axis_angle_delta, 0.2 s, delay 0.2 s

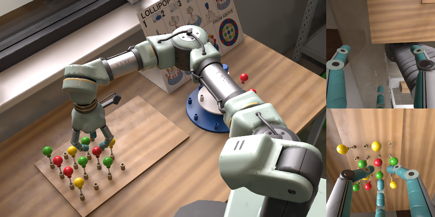R 508 -313 908, -1 -1 -100, -45 89 0, 34, tips 0 -25 147, 22 12 146, -22 13 147. L 415 181 1103, 0 0 -100, 0 -100 0, 142, tips 0 82 147, 71 -41 147, -71 -41 147. Base. Camera 87 348 1887, 21 -64 -74, -95 -31 0

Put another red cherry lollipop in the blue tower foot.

right position: 4.8 7.6 -1.6; rotation: 0.18 -0.42 0.89 1.0; gripper: 3.4; thumb: 0.0 0.0 0.0; index: 0.0 0.0 0.0; middle: -0.1 0.0 0.0
left position: 0.0 0.1 0.0; rotation: -0.99 0.06 0.12 0.1
base: 0.0 0.0 0.0
